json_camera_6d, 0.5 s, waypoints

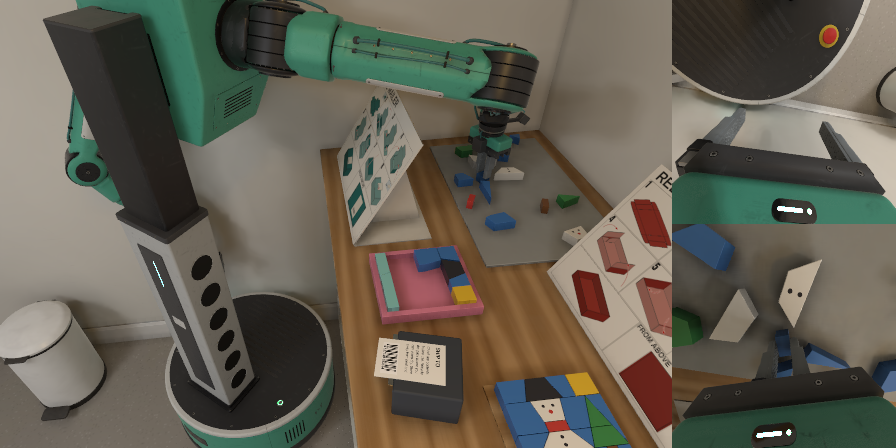R 410 -145 1242, 4 78 63, 46 54 -70, 18. L -465 174 1598, 5 78 63, -99 11 -6, 110. Base. Camera 1593, -5 -77 -63
{"right": {"position": [0.410, -0.145, 1.242], "rotation": [0.886, -0.320, 0.334, 0.461, 0.540, -0.704], "gripper": 0.018}, "left": {"position": [-0.465, 0.174, 1.598], "rotation": [0.114, 0.620, -0.776, -0.992, 0.107, -0.060], "gripper": 0.110}, "base": [0.000, 0.000, 0.000]}

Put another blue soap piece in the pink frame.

{"right": {"position": [0.401, -0.166, 1.206], "rotation": [0.893, -0.313, 0.325, 0.449, 0.545, -0.708], "gripper": 0.012}, "left": {"position": [-0.465, 0.174, 1.598], "rotation": [0.114, 0.620, -0.776, -0.992, 0.107, -0.060], "gripper": 0.110}, "base": [0.000, 0.000, 0.000]}
